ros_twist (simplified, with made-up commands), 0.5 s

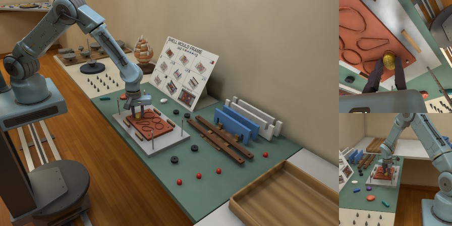R 409 -408 56, -5 -8 -100, -85 52 0, 28. Base. Camera 13 -1243 657, 48 68 -55, 82 -58 0

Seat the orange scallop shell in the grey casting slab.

twist: {linear: {x: 0.017, y: 0.082, z: 0.046}, angular: {x: 0.02, y: -0.02, z: -0.21}}
gripper: {position: 0.031}
cmd_vel: {linear: {x: 0.000, y: 0.000}, angular: {z: 0.000}}
